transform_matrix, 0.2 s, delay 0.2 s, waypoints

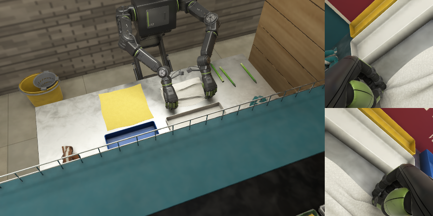R 704 -113 874, 4 1 -100, 100 1 4, 0, tips 15 46 123, 21 58 125, 4 53 125, -12 50 122, -27 52 109. L 697 108 874, 3 0 -100, -100 -1 -3, 0, tips 15 -50 119, 21 -55 125, 4 -54 124, -13 -52 122, -27 -54 109. Base. Camera 1711 -509 2164, -61 20 -77, 33 94 -2
right matrix: -0.008 0.999 0.043 0.704 1.000 0.007 0.008 -0.113 0.008 0.043 -0.999 0.874; gripper: 0.000; thumb: 0.015 0.046 0.123; index: 0.021 0.058 0.125; middle: 0.004 0.053 0.125; ring: -0.012 0.050 0.122; little: -0.027 0.052 0.109
left matrix: 0.006 -1.000 0.030 0.697 -1.000 -0.006 -0.002 0.108 0.002 -0.030 -1.000 0.874; gripper: 0.000; thumb: 0.015 -0.050 0.119; index: 0.021 -0.055 0.125; middle: 0.004 -0.054 0.124; ring: -0.013 -0.052 0.122; little: -0.027 -0.054 0.109
base: 0.000 0.000 0.000

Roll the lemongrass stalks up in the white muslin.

right matrix: -0.007 0.999 0.037 0.703 1.000 0.007 0.004 -0.113 0.003 0.037 -0.999 0.878; thumb: 0.015 0.047 0.125; index: 0.021 0.049 0.125; middle: 0.004 0.046 0.126; ring: -0.012 0.047 0.122; little: -0.028 0.049 0.109
left matrix: -0.007 -1.000 0.024 0.696 -1.000 0.007 0.003 0.109 -0.003 -0.024 -1.000 0.879; thumb: 0.018 -0.064 0.112; index: 0.020 -0.043 0.119; middle: 0.004 -0.050 0.122; ring: -0.013 -0.053 0.122; little: -0.028 -0.055 0.109
